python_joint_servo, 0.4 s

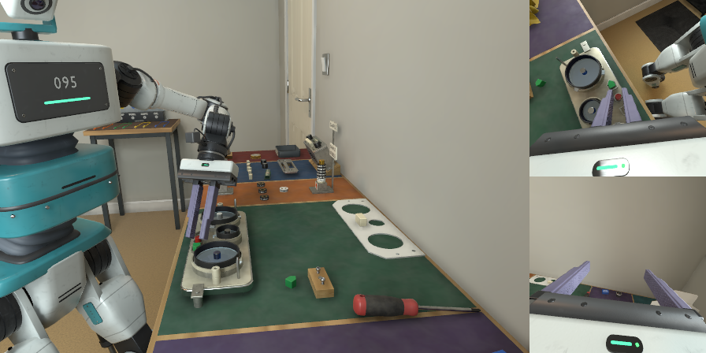R joints 41 53 26 139 -103 83 17, 428 -273 496, 91 41 -7, 42 -90 11, 128. L joints 42 65 -60 132 81 -61 154, 328 113 46, 5 -56 -83, -100 -9 0, 21. Torso joints 336. Base. Camera 737 -504 395, -35 89 -29, 93 36 -3
right.servo_j([0.710, 0.934, 0.450, 2.424, -1.793, 1.447, 0.296])
right.gripper.move(0.128)
left.servo_j([0.741, 1.126, -1.046, 2.308, 1.416, -1.066, 2.683])
left.gripper.move(0.021)
torso.move(0.336)
base.move(0.000, 0.000, 0.000)

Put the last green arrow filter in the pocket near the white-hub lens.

left.servo_j([0.774, 1.119, -1.026, 2.312, 1.452, -1.100, 2.692])
left.gripper.move(0.028)
